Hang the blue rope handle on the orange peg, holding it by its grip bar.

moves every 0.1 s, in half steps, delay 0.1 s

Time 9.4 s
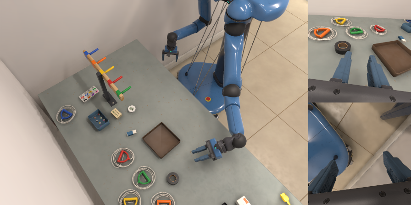C559 R516907594493600495402493517094e589852638 L518824363406533487486500599035e586817449

B526525425
B528526422
B528527421
B527527422
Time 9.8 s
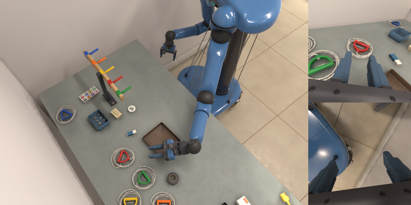C559 R513907599492600497407493537094e594852625 L467824373406533506507500600035e546817443

B527526424
L502498500 B526525426
B525524430
B523522435
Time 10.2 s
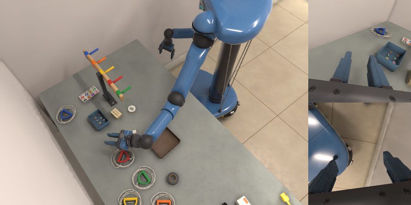C559 R511907607491600499420493559094e595852613 L408825400411533531532500595035e507817446

B520520441
B517518448
B515516457
B512513465
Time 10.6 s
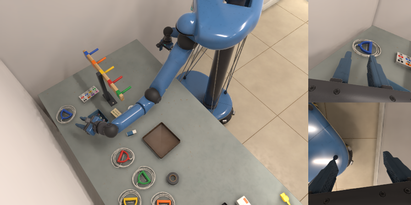C559 R510907611491600501431494572094e595852604 L375825425417533545547500588035e480817454

B509509473
B506506482
B503503492
hold
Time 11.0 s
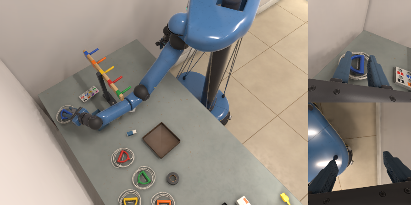C559 R510907613492600501435494576094e594852601 L364825435420533549552500585035e471817458

hold
hold
hold
L484520518495500491500
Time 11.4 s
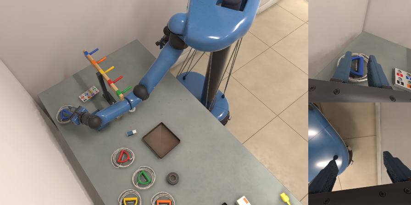C559 R510907613491600501435493576094e594852601 L364825435420533549552500585035e471817458

L470542534489500481500
L463552543485498478500
L463556543485498476500
L472554534487500480500
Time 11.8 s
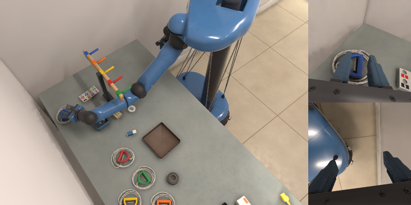C559 R510907613491600501435493576094e594852601 L358834442425548546552500585035e465815463

L483550521490500483500
L491542509492498487500
L496528503495498493500
L500516500497500496500
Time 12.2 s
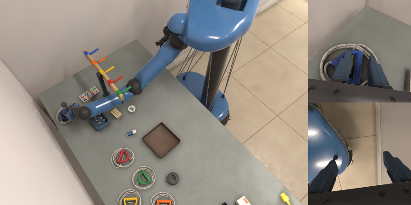C559 R510907613491600501435493576094e594852601 L354844446431559542551500586035e462813465

hold
hold
L502500500498500500466
hold
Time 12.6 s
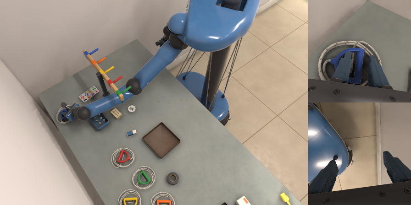C559 R510907613491600501435493576094e594852601 L354846446432560541552500586035e462812465

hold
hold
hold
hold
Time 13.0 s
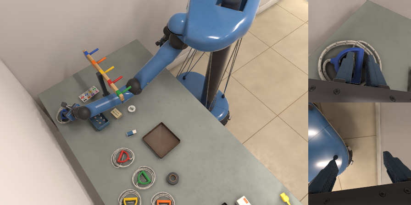C559 R510907613491600501435493576094e594852601 L354846446432560541552500586013e462813465

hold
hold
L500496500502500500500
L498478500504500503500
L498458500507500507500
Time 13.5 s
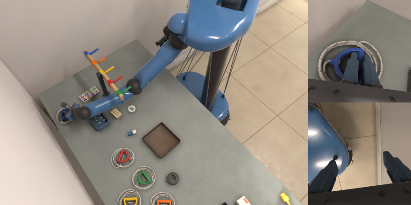C559 R510907613491600501435494576094e594852601 L354843446430558542552499586012e462812465

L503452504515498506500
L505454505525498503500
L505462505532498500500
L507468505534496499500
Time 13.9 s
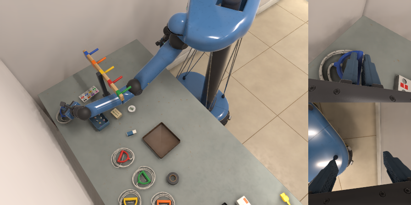C559 R510907613491600501435493576094e594852601 L355834447429549550550486585010e462811462

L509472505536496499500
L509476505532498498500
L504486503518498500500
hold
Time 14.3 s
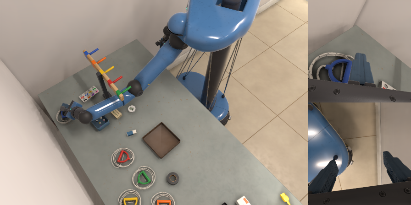C559 R510907613491600501435493576094e594852601 L356829448428538558548468582000e463811461

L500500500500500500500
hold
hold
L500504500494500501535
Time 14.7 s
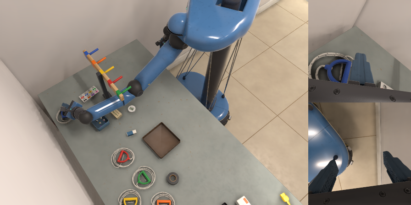C559 R510907613491600501435493576094e594852601 L356830448428538557548468582000e463811461

L498510500486502502500
L498516502480502503500
L498518502476502503500
L498522502474502501500
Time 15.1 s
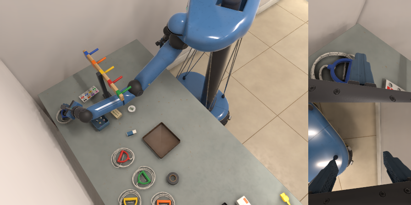C559 R510907613491600501435493576094e594852601 L356833448428545553549480585013e464813463

L498522500474502501500
L498522500474504501500
L498522500478502501500
L498530500484502498500
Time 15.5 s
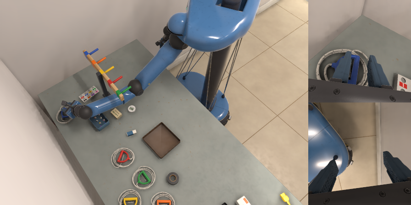C559 R510907613491600501435493576094e594852601 L355839448428554544551498586035e464816465

L498538502487502494500
L498532502493500493500
L498524500495500495500
L500512500497500496500
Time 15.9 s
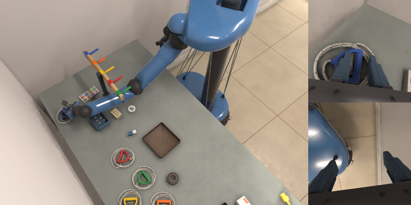C559 R510907613491600501435493576094e594852601 L355845448431559542552500585035e463815466

hold
L500506500
hold
L500506500500500500465
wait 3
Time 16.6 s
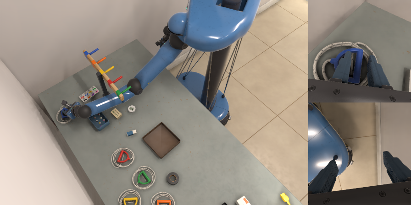C559 R510907613491600501435493576094e594852601 L355845448431560542552500585035e463815466

hold
hold
hold
hold
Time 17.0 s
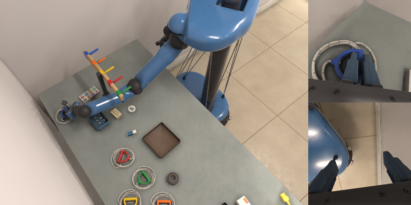C559 R510907613491600501435493576094e594852601 L355845449431560542552500585013e463815466

L500486500502500502500
L500466500505500505500
L500454500513498506500
L500452502521498503500
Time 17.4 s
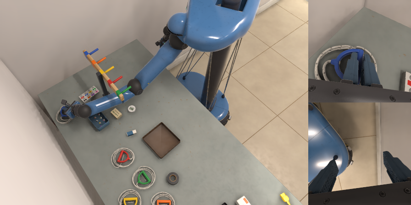C559 R510907613492600501435494576094e594852601 L355839449429555544551498586012e463815466

L500456502528498500500
L502464502532496500500
L502470502534494497500
L502474502534494497500
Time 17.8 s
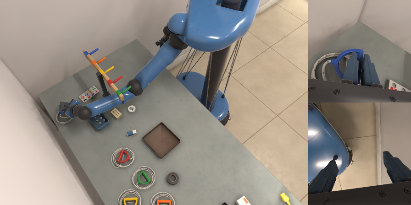C559 R510907613491600501435493576094e594852601 L355831449428544553549477584012e463812463

L504476501534496497500
L504476501534496497500
L502476502534496497500
L502476500534496497500
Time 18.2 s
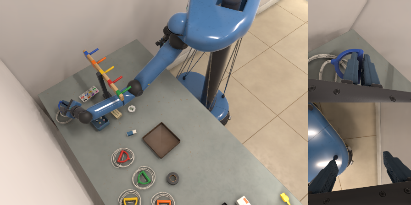C559 R510907613491600501435493576094e594852601 L355825449427530561545455577012e463811460

L502476498534494497500
L502476500534494497500
L502476500534496495500
L500474498534498495500
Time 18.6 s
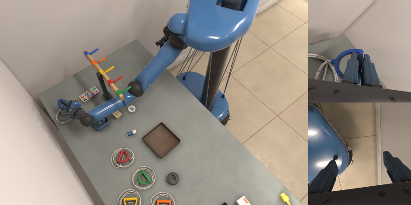C559 R510907613491600501435493576094e594852601 L356820449425515564541435564012e464811459

L499474496534498497500
L499476496534496497500
L499476496534498495500
L497476494530498496500
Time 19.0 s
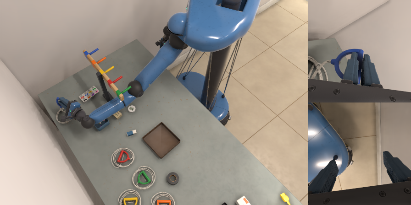C559 R510907613491600501435493576094e594852601 L355815448424500565538419545012e464809458

L497480494526498499500
L497484496520500499500
L498490498510500499500
L500496500
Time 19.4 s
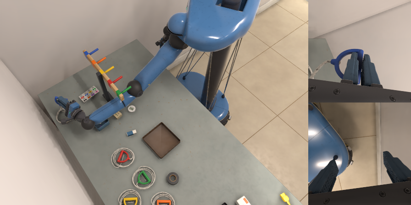C559 R510907613491600501435493576094e594852601 L355811447423491564537413533012e463808458

hold
hold
hold
B498496502
B494488506
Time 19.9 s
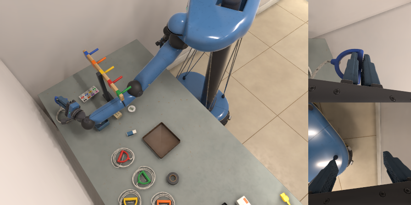C559 R510907613492600501435494576094e595852601 L355812447423492563537413533012e464808458

B490478510
L506490503500500500500 B486470513
B483464516
B480458520
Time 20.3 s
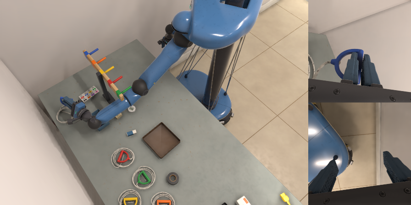C559 R517907619492600501432494573094e603852611 L368811447421492561535413534012e478808463

B478453522
B477450523
B476449524
B476448525
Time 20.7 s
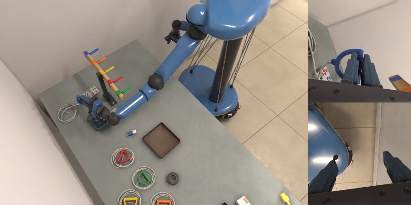C559 R530907631491600500427493569094e617852629 L393811449417492555533413536012e503808473

B476449524
B477452522
B479456520
B482461519
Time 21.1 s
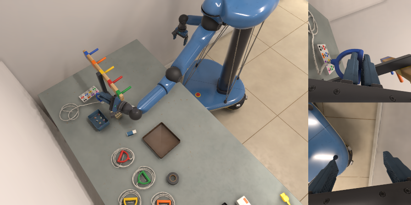C559 R543907644491600500423493563094e629852648 L419811453413492549530413539012e526808484

B485468516
B489476511
B492484507
B496492504
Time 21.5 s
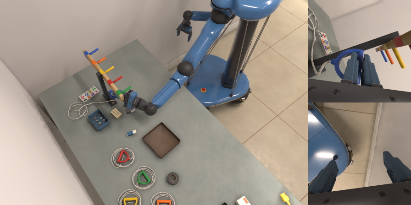C559 R550907652491600499420493560094e635852658 L435811456411492545529413540012e538808491

hold
hold
hold
hold
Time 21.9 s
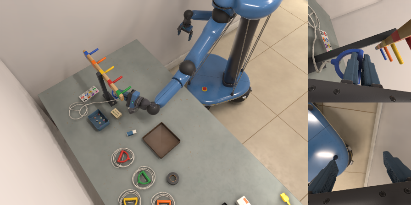C559 R550907653491600499420493559094e635852659 L435812456411492545528413540012e539808491

hold
hold
hold
L522492499490498503500
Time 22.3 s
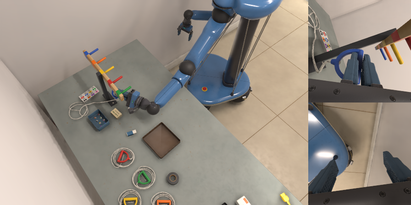C559 R550907653491600499420493559094e635852659 L436811456411492545528413540012e539808491

L547480504481496507500
L562474512477492509500
L567470519475490511500
L564468528476486513500
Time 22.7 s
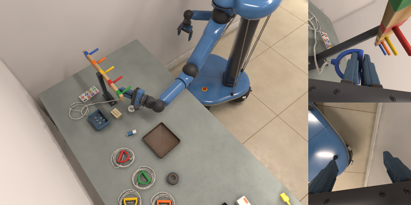C559 R550907653491600499420493559094e635852659 L448806458409494540530423556012e549824498

L555468535476482515500
L544466539480478517500
L534464540485476520500
L523466539491474521500
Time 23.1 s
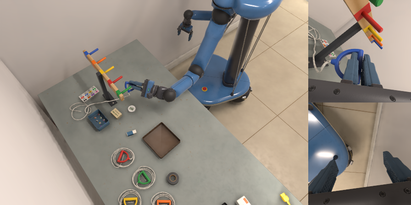C559 R550907653491600499420493559094e635852659 L458799467404489526527437573012e559838510

L513468537495472523500
L505470534499472524500
L498474533503474524500
L494476531507474525500
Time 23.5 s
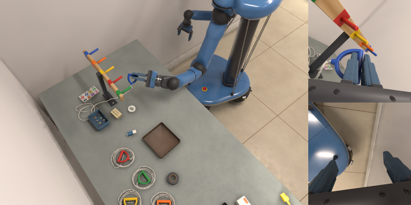C559 R550907653491600499420493559094e635852659 L460793474404474508522442578012e564846523

L490480530511474525500
L488484528513476524500
L486486528513476524500
L482486529515476522500
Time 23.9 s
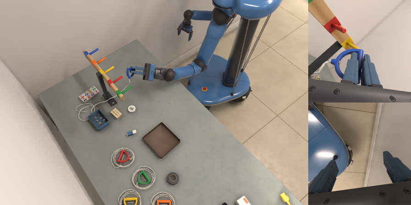C559 R550907653491600499420493559094e635852659 L457789481412455484517438577012e566850534

L481490527517474520500
L484496518514480512500
L491500509509488505500
L497494504504492503500
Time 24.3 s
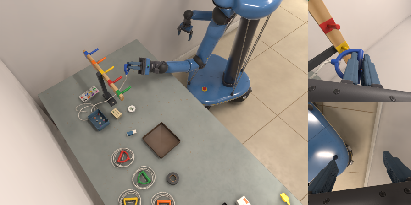C559 R550907653491600499420494559094e635852659 L453787485421449467513433573012e565850539

L499492506503494504500
L497494506504494503500
L493502505506494501500
L491504505506494499500
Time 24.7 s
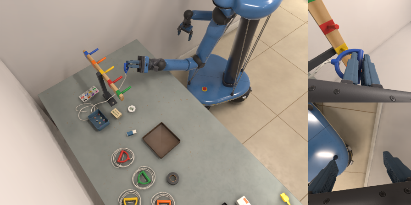C559 R550907653491600499420493559094e635852659 L452787486424448461511430571012e563850540

L493500505506494499500
L491496509510488499500
L486494514518480498500
L479498521524476495500
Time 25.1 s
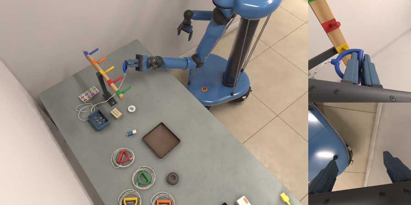C559 R550907653491600499420493559094e635852659 L450787488427451452505426567012e560849542

L477500523525476491500
L477500523524478487500
L479500523526480484500
L481500525528482482500
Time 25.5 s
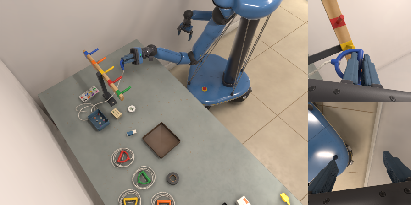C559 R550907653491600499420493559094e635852659 L445787493434468432489415551012e550846546

L483500524528484482500
L487500524528484484500
L489500524530484484500
L489498522530484484500
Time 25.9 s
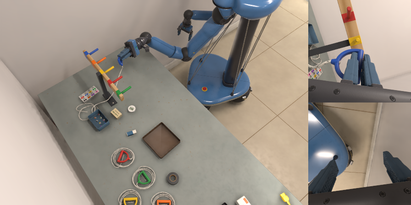C559 R550907653491600499420493559094e635852659 L441787499442495419470408526012e538839550

L489498522530484484500
L489500522528484484500
L489500524528484484500
L489498524528484484500
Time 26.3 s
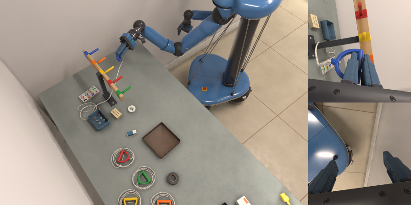C559 R550907653491600499420493559094e635852659 L439787503452517414459409504012e526828553

L489496526526486482500
L493496523524488485500
L497496521520490487500
L498496514513494490500
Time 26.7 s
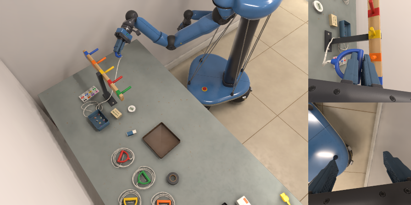C559 R550907653491600499420493559094e635852659 L437786509464539415449416482012e516817556

L499496506
hold
hold
hold
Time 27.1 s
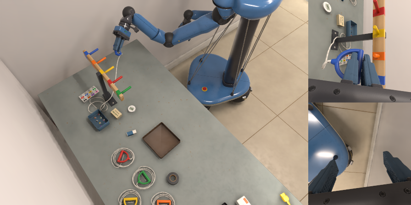C559 R550907653491600499420493559094e635852659 L437786510467543416447418478012e515815556

hold
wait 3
L495492491497496506500
L490484483494490513500
L487478478490490515500
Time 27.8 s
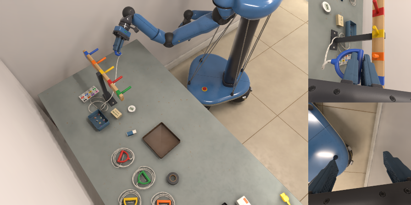C559 R550907653491600499420493559094e635852659 L436785508468541415451416479012e514814556

L487478476488490518500
L487476476489488520500
L484476474491488519500
L480478472490490517500
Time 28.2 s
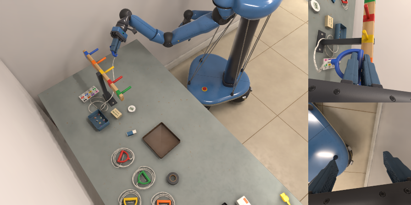C559 R550907653491600499420493559094e635852659 L433780503471529409464408482012e512811554

L476482469490492513500
L470490470493494509500
L464500471499498504500
L462504473
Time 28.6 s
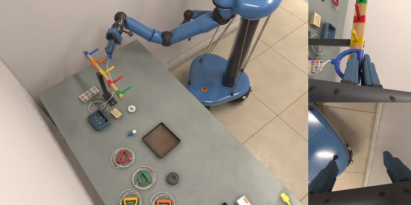C559 R550907653491600499420493559094e635852659 L425777495474521406474405486012e509806551

L467504476
L471502480
L476502483
L480502487
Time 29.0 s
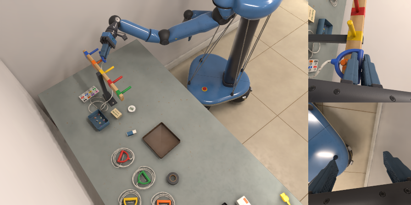C559 R550907653491600499420493559094e635852659 L419778491474521406474405485012e506799549

L484502488
L491500493
hold
hold
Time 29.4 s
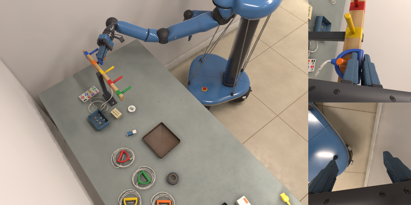C559 R550907653491600499420493559094e635852659 L416778489474522406474405485012e505797548

hold
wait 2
L502500500500500500511
hold
hold
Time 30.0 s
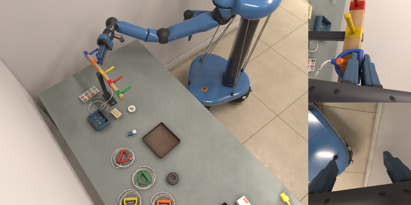C559 R550907653491600499420493559094e635852659 L416779489474522406474405485013e505797548

hold
L500502502502500498500
L497500504505500489500
L493498511507500481500
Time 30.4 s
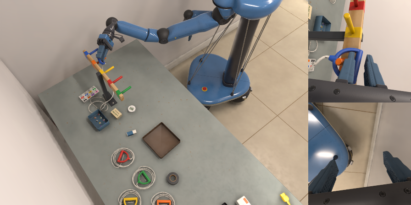C559 R550907653491600499420493559094e635852659 L416778489474522406473405485023e505796548

L490496517511500474500
L489496526514500470500
L490490534516500470500
L498482543516502472500
